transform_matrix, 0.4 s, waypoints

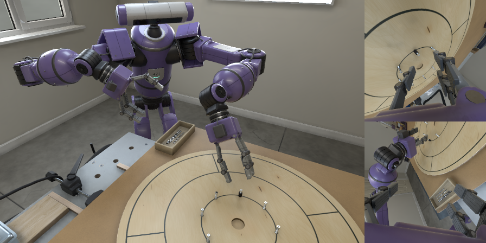R 534 -93 246, 29 76 -58, -20 -54 -82, 128. L 818 110 127, 69 10 -71, 38 79 48, 55. Camera 1270 -190 625, -82 23 -52, 27 96 0
right matrix: 0.936 -0.202 0.289 0.534 -0.352 -0.539 0.765 -0.093 0.001 -0.818 -0.576 0.246; gripper: 0.128
left matrix: -0.612 0.379 0.694 0.818 0.601 0.793 0.097 0.110 -0.514 0.477 -0.713 0.127; gripper: 0.055

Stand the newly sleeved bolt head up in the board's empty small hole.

right matrix: 0.936 -0.202 0.289 0.533 -0.353 -0.540 0.764 -0.093 0.001 -0.817 -0.576 0.246
left matrix: -0.501 0.400 0.767 0.763 0.610 0.793 -0.016 0.116 -0.614 0.460 -0.641 0.188; gripper: 0.105
